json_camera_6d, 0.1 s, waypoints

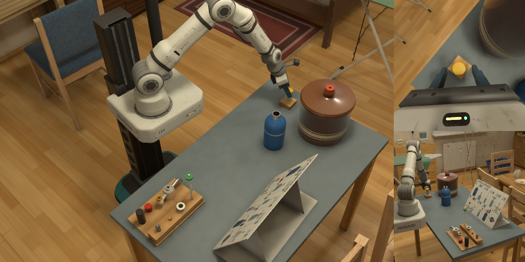R 421 -190 1991, 46 59 67, 3 74 -67, 61. Base. Camera 1467, -6 -67 -74
{"arm": {"position": [0.421, -0.190, 1.991], "rotation": [0.886, -0.328, -0.328, 0.026, 0.742, -0.670], "gripper": 0.061}, "base": [0.000, 0.000, 0.000]}

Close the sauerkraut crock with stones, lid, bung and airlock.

{"arm": {"position": [0.431, -0.180, 2.003], "rotation": [0.884, -0.334, -0.327, 0.031, 0.740, -0.672], "gripper": 0.061}, "base": [0.000, 0.000, 0.000]}
